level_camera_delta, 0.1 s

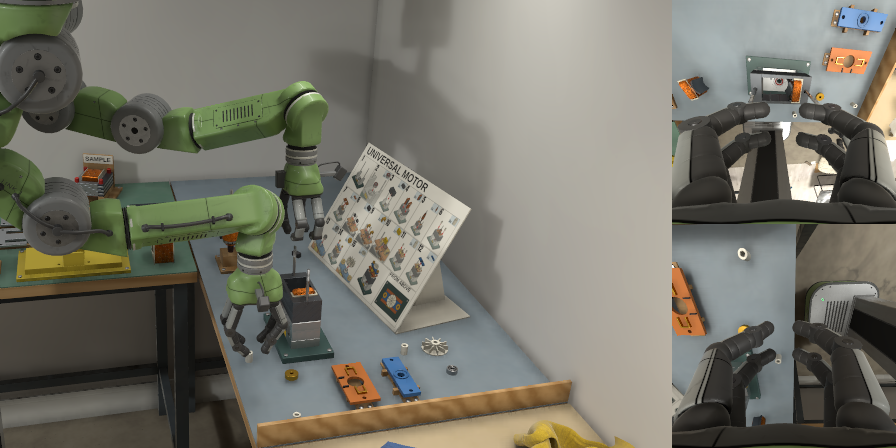R -94 793 1215, 0 100 0, -96 0 -29, 20, tips 18 -18 146, 18 18 147, -18 18 146, -18 -18 146. L -24 678 1413, 3 99 -10, 35 -11 -93, 28, tips 18 22 131, 18 -22 130, -18 -22 131, -18 22 130. Base. Camera 1703, 3 42 91, 100 -7 0

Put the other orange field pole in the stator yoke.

R500500501500500500501t500500500i500500499m500500499r500500501 L478516546505491505499t500500500i500499500m500500500r500500500 B500500500
